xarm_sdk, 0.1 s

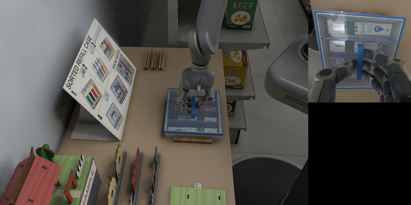R 374 195 77, 5 2 -100, 80 59 6, 8, tips 0 -16 175, 30 16 177, 0 15 178, -30 15 178. Base. Camera -67 861 894, 49 -50 -71, -75 -66 -4
arm.set_servo_cartesian([374.2, 195.0, 77.0, 176.7, 0.8, 126.4])
arm.set_gripper_position(44)
arm.move_thumb(0.0, -15.9, 174.9)
arm.move_index(30.3, 15.6, 177.3)
arm.move_middle(0.0, 15.2, 177.6)
arm.move_ring(-30.3, 14.9, 177.7)
base.move(0.0, 0.0, 0.0)

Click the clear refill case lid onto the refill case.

arm.set_servo_cartesian([374.1, 194.6, 78.5, 176.9, 0.6, 126.3])
arm.set_gripper_position(0)
arm.move_thumb(0.0, 3.7, 166.3)
arm.move_index(30.3, 5.3, 173.7)
arm.move_middle(0.0, 3.2, 173.2)
arm.move_ring(-30.3, 1.9, 172.9)
base.move(-0.1, 0.0, 0.0)
